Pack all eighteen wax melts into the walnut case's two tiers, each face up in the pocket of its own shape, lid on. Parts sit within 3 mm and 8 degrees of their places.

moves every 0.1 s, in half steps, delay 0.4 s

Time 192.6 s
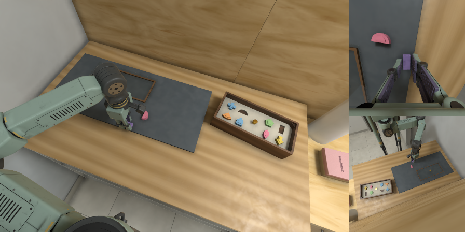C560 R462655332500600500479500402020e392603276

R503468500
R516450499500496500500
R537444498500494500500
R572454497500488500500
R605470496500482500500
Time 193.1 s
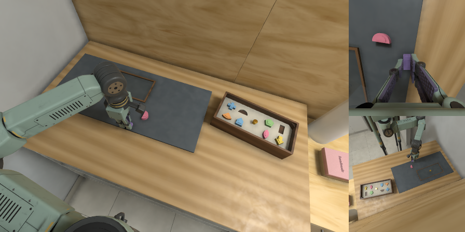C560 R462653332500600500479500402016e392602276

R620482494500478500500
R623488494500476500500
R626492494500472497500
R630492493500468497500
R630492496501464499500
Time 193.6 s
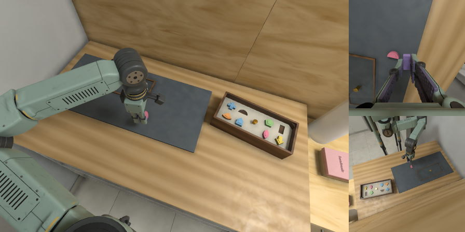C560 R481641331499600500490500401016e400593286

R629492494501464499500
R629492494500462497500
R623494494500462497500
R629494494501460499500e618496538
R629492494501460499500e620518537
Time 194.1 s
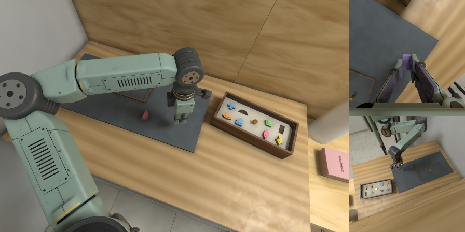C560 R515639331499600500519500402016e425583307

R627494496501462499500e621516527
R627494496501462499500
R626494494501464499500
R629492494501464499500
R626494497501468499500
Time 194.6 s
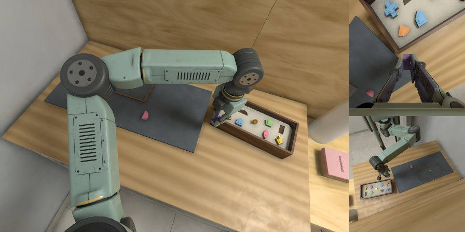C560 R550637330500600499553500415016e457580320

R629494497503470497500
R623496497503474497500
R622500496501476499500
R605506496501482499500
R582516498503488497500
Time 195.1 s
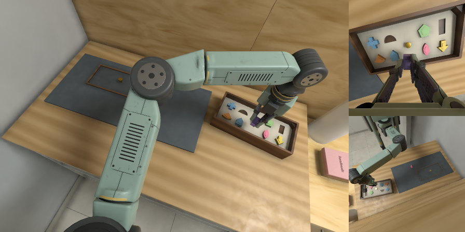C560 R584635329499600499577500436016e492580319

R552528502503492497500
R527542505
R510544504
R501536504
R497524503
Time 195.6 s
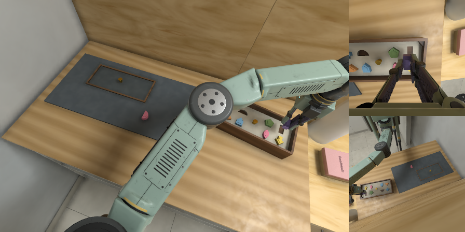C560 R612636327500600499587500451016e523585307

R499516501
hold
hold
hold
hold
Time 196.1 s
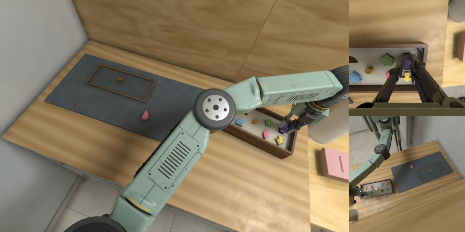C560 R614645328500600500587500452016e526590307

hold
R500502500500498500500
R499504499
R499508499
R499510501
R500512500
R500512500
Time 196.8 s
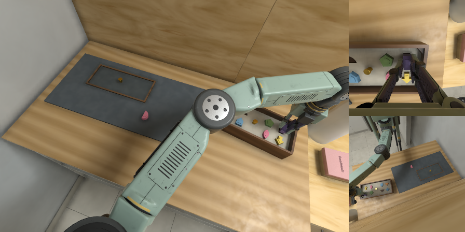C560 R614646328500600500588500452016e526590307

hold
hold
hold
hold
R500502500499500499510
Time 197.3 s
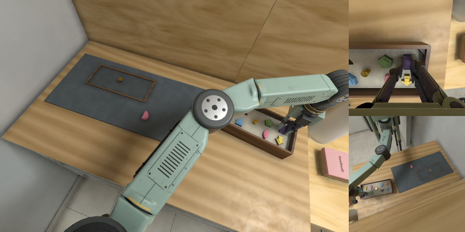C560 R614649328500600500588500452016e526591307

R500502500499500499506
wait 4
R500484500
R500468500
R493446501
R480436503501500501504
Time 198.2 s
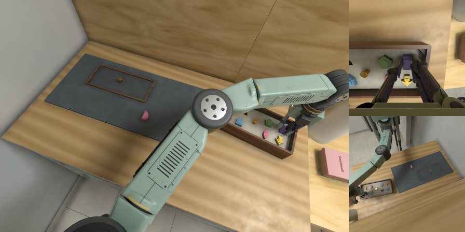C560 R614649328501600499588499452022e525592308

R446450508
R411472512500498500500
R389492516
R378502516499498501500
R373508515499496501500
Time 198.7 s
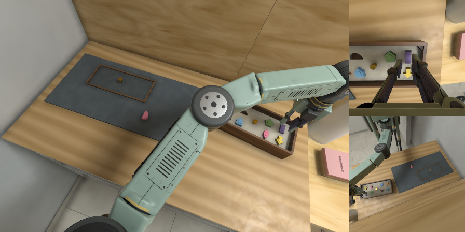C560 R612639328501600500588499452024e524587307

R371510517
R375512516499496501500
R378512516
R374514517497496503500
R374512517497496503500
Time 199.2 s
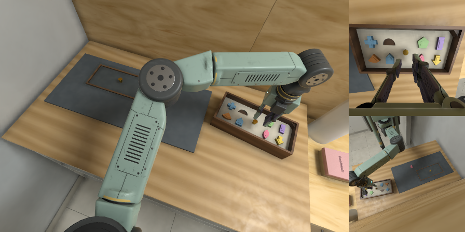C560 R583636331501600501589499454026e493579319

R371512517499494501500
R373512515
R373512515499496501500
R375512516499496501500e393514462
R377512517499496501500e399518456
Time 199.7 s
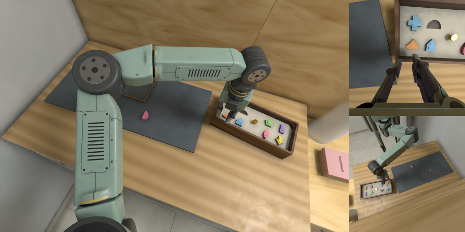C560 R550639335501600501590499457026e460578320

R374514517499496501500
R375514516499496501500
R375514516
R391518514500498503500
R411520512500498503500
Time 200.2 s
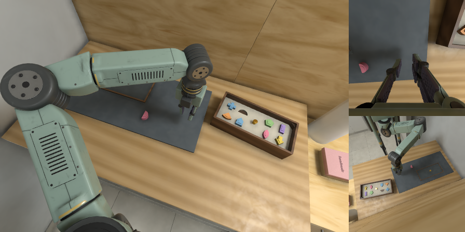C560 R515642339501600501592499461026e429580309

R438518508
R458518505
R479514504
R491510503
R497506500
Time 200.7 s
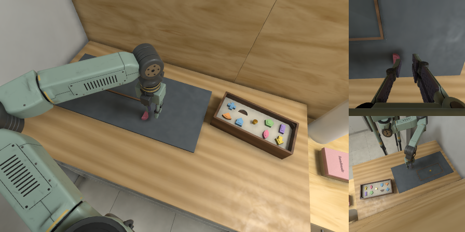C560 R485646342501600500593500463026e408584294

R500502500500498500500
hold
hold
hold
R500508500
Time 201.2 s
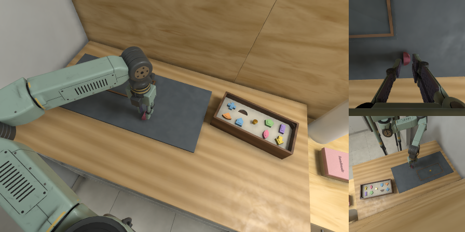C560 R479650343500600500593500463026e405586290

R501516501
R501518501
R500518500
R500516500
R500512500500500500474
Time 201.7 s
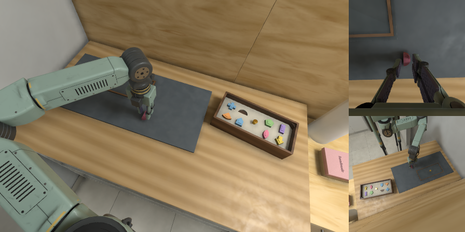C560 R479651343500600500593500464026e405586290

R500506500
R500502500
hold
hold
hold
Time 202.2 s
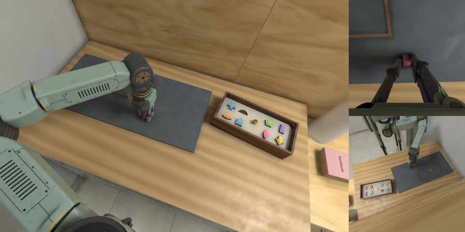C560 R479655343500600500593500464024e405588291

hold
R500488500
R503472500
R511456500500496500500
R527448499500492500500
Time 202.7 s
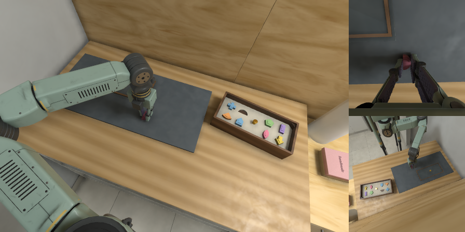C560 R479655343500600500593500464018e405588291

R559454501500484500500
R588468504499474501500
R607478504499464501500e577478562
R617482503500454500500e581506569
R617486503501448499500e586506562
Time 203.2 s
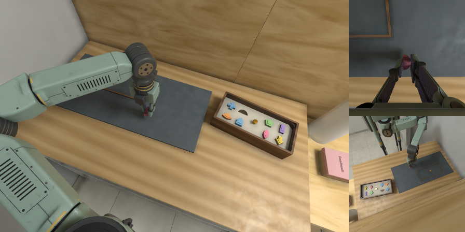C560 R483645343500600501595500468018e407584292

R619488504501444499500e596490552
R620488503501442499500e598500549
R616488501501440499500e600510545
R615490503501440499500
R617490503501440499500
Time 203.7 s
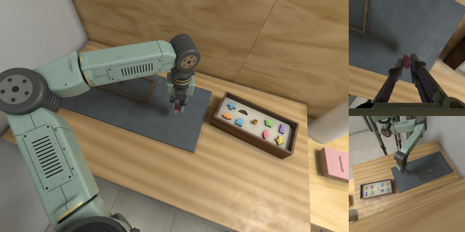C560 R513640344500600499600500508018e428580308

R620488503501442499500
R620488503501444499500
R616492504501452499500
R610496504501458499500
R596504504501468499500
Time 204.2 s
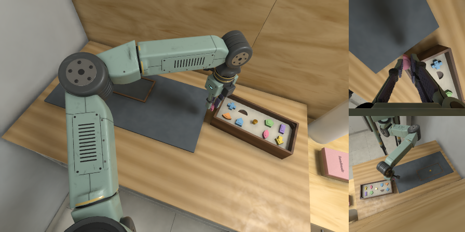C560 R546637346499600500580501560018e456579319

R578514502501478499500
R545530503501488499500
R520542503501494499500
R506540503
R501532501
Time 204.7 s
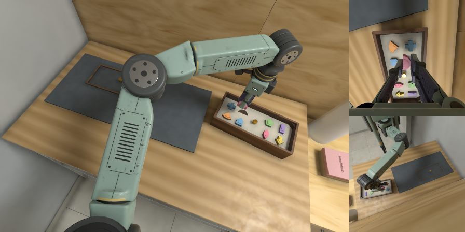C560 R575636347499600499551501586018e487578320

R499520501
R499512501
R500506500
hold
hold
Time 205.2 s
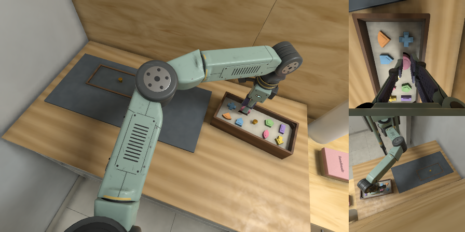C560 R579645347500600500548500588018e493583320

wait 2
R497502500500498500500
R497504500500496500500
R499508501
R500510500
R500512500
R500510500
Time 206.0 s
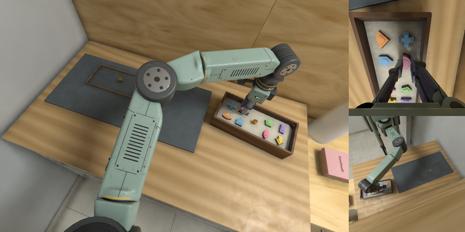C560 R579646347500600500547500588018e493584320

R500506500
hold
hold
R500500500500500500510
R500500500500500500506
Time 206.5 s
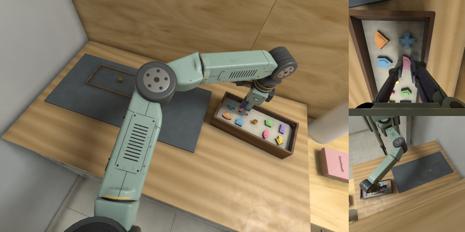C560 R579649347500600500546500589018e493585321

hold
hold
hold
hold
hold
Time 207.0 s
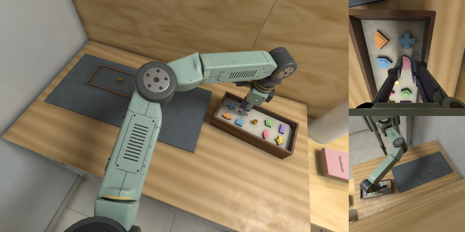C560 R579649347500600500546500589024e493585321

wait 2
R500486500
R499468501
R493448501500502500500
R480436505500504500508
R449450516500510500500
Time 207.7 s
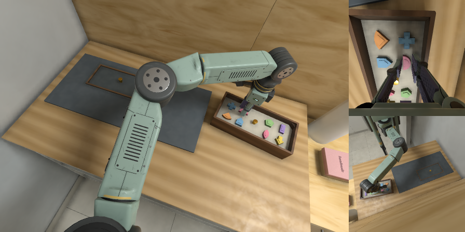C560 R579649347500600500546500589024e493585321

R415472527500516500500
R393492537500522500500e401498510
R384502538500526500500
R381510538499530501500
R382510537499534501500
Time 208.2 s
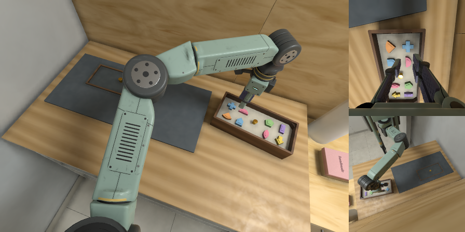C560 R571636350500600500551500586032e488579320

R382512537499538501500
R381512538499540501500
R382512540499540501500
R384512538500542500500
R385512537501542501500
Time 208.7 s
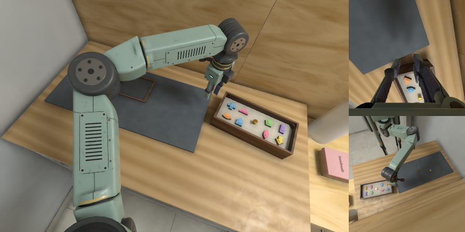C560 R539637359501600500573499568032e460579320

R379512540501542501500
R381510538499542501500
R381512538499540501500
R379512540501538501500
R381512538501536501500
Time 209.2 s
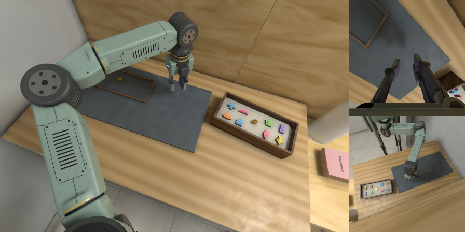C560 R507640369501600500594499535032e437583314

R382512537500534500500
R384512538500530500500
R395512533501524501500
R415512527500518503500
R439512520500510503500
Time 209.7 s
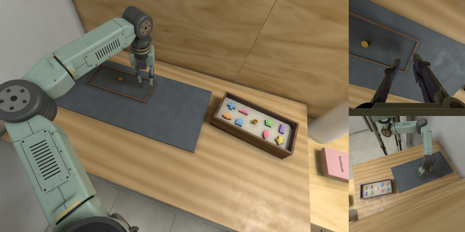C560 R474643379501600500600499500032e421588307

R457510514501506501500
R474508508
R487506504500502500500
R496506501
hold
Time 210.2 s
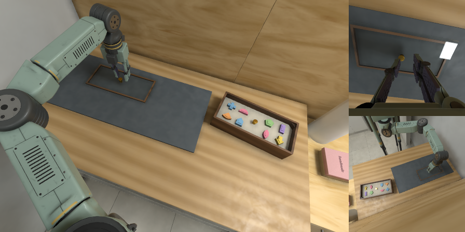C560 R451646386500600500599500483032e415592303

hold
hold
hold
R501508501
R501516501
R500522500
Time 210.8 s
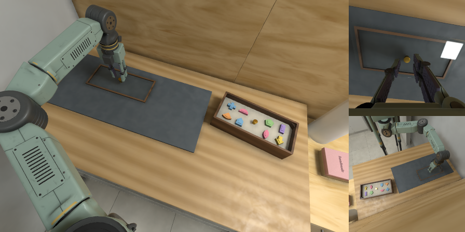C560 R448648386500600500598500481032e415593303

R500522500
R500518500
R500514500501500501468
R500508500
R500504500500500500500
hold
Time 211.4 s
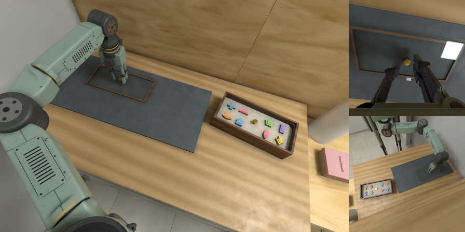C560 R448652387500600500598500481032e414595303

hold
R500490500
R501476499e501498501
R506454497e504488501
R516440493e508474503
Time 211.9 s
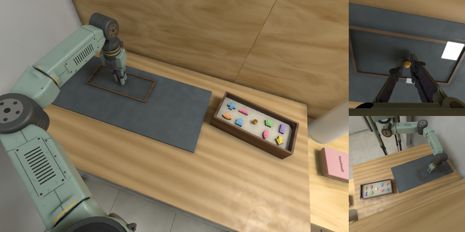C560 R448654387500600500598500481016e414596303

R544446482e511470503
R575462471500502500500e513476504
R594478464e515484507
R597484462499502499500e520486512
R601488460499504499500
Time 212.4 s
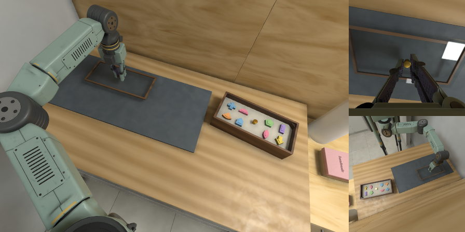C560 R449646386500600500598500481016e415593303

R599490462499504499500
R601492460499504499500
R598492460499504499500
R599492462499504499500
R601492460499504499500
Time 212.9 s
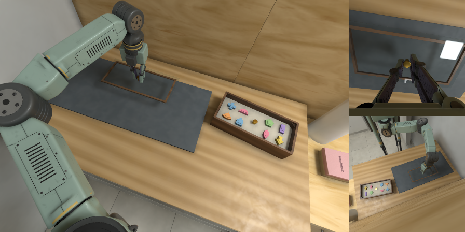C560 R473639377500600500598500480016e419588305

R601492460501504499500
R601490460501504499500
R598490460499506499500
R601492460499506499500
R601492460
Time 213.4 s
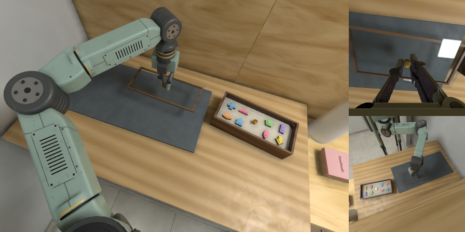C560 R501637367500600499597499476016e430586312

R599492462500504497500
R601492460
R598492460500504500500
R598490460500504500500
R601490460500506497500
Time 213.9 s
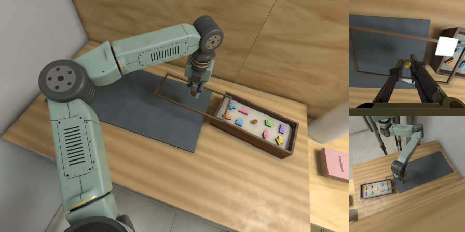C560 R528635357501600499596499472016e447583318

R602492459
R598494460
R598496460500502500500
R591498464501504499500
R580504470
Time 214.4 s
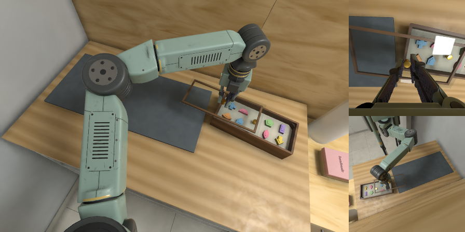C560 R556633346502600499595498468016e469581322

R561508477
R540514483
R524518490499502499500
R511516497
R504512499
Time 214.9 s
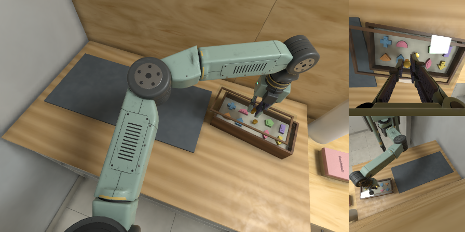C560 R581633337502600499594498466016e492581320

hold
hold
hold
hold
hold
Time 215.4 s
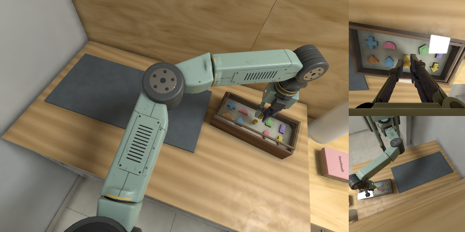C560 R588637335502600498594497465016e498584319

R499502501501498501500
R499506501
R500510500
R500510500
R499508501
R496504501
R497504500500500503500
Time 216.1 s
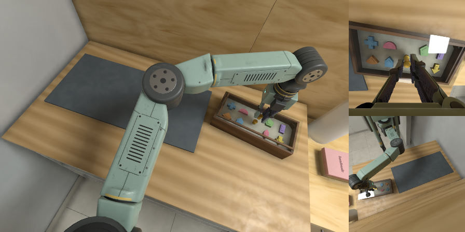C560 R588638335502600499594498466016e498584319

R500504500501500504500
R501506499504500504500
R501506499
hold
hold
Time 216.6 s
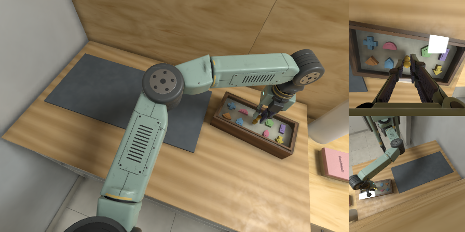C560 R587640335501600499594499466016e498585320

hold
R501502499500500500514
hold
hold
hold
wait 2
